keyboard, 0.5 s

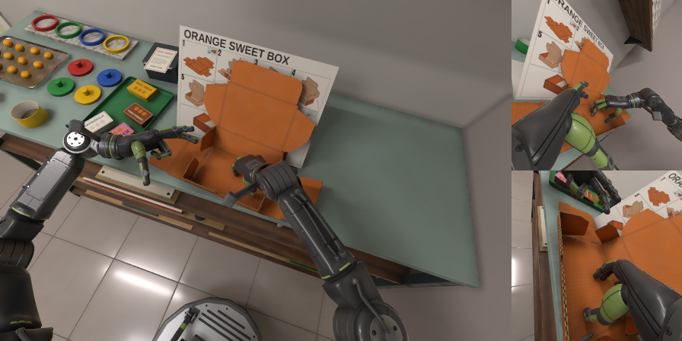R 11 632 288, 1 100 -1, -49 1 87, 64, tips 15 10 124, 24 86 126, 4 93 126, -10 40 66, -21 39 60. L -178 538 300, 79 20 -59, -61 7 -79, 96, tips 17 31 114, 27 -143 97, 4 -129 119, -10 -37 59, -21 -38 54. Base. Camera 1510, 6 89 46, 100 -6 0

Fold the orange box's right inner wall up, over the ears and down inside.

R> a5 r1 s26 q1 x8 index -1 -1 0 middle 2 -8 -1 L> a4 r1 s10
